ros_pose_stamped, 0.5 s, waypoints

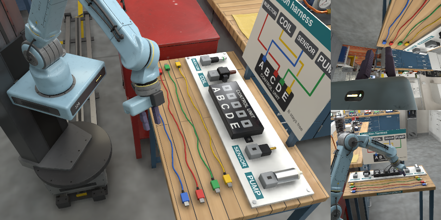R 595 -210 147, 30 -28 -91, 49 87 -10, 28. Base. Camera 785 -686 744, -22 64 -73, 95 33 1
pose: {position: {x: 0.5949, y: -0.2096, z: 0.1469}, orientation: {x: 0.237, y: 0.949, z: -0.100, w: 0.185}}
gripper: {position: 0.0285}
base: {forward: 0.0000, left: 0.0000, turn_left: 0.000}

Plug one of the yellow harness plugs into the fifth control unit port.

pose: {position: {x: 0.7796, y: -0.2036, z: 0.0769}, orientation: {x: 0.442, y: 0.849, z: -0.136, w: 0.256}}
base: {forward: -0.0001, left: 0.0000, turn_left: 0.000}
